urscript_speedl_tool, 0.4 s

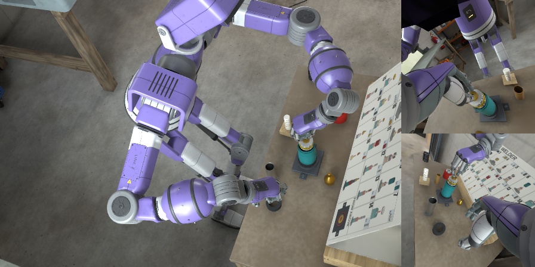R -115 1344 607, 1 100 0, 92 0 40, 58, tips 15 10 124, 24 84 126, 6 83 125, -10 40 66. L 20 1347 812, -3 100 1, 100 3 -2, 8, tips 14 -36 124, 24 -57 125, 6 -62 128, -10 -40 66. Base. Camera 1527, -20 82 53, 97 23 0

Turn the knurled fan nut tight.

speedl(in_tool([0.000, 0.000, 0.000, 0.00, 0.00, 0.00]), a=5) # right
rq_move(100) # right
set_thumb([0.000, 0.000, 0.000]) # right
set_index([0.000, 0.000, 0.000]) # right
set_middle([0.000, 0.000, 0.000]) # right
set_ring([0.000, 0.000, 0.000]) # right
speedl(in_tool([0.001, 0.000, 0.000, -0.01, -0.05, -1.72]), a=5) # left
rq_move(238) # left
set_thumb([0.000, 0.000, 0.000]) # left
set_index([0.000, 0.000, 0.000]) # left
set_middle([0.000, 0.009, -0.004]) # left
set_ring([0.000, 0.000, 0.000]) # left
set_base([0.000, 0.000, 0.000])
